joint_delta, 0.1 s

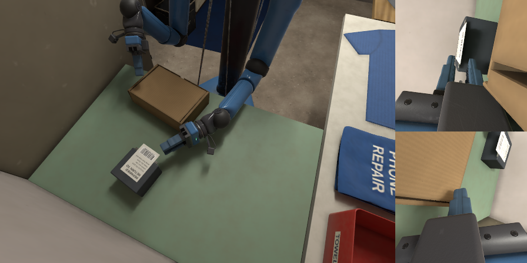R joints 13 6 139 32 -103 -114, 502 -195 143, 64 38 -67, 58 33 75, 0. L joints -7 15 84 66 -29 -154, 713 35 77, 83 -56 -5, -4 3 -100, 22. Torso joints 548. Base. Camera 897 267 702, -41 -23 -88, -44 90 -2

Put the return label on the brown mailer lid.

R500499499500502499501 L499504492505503494500 B500500500
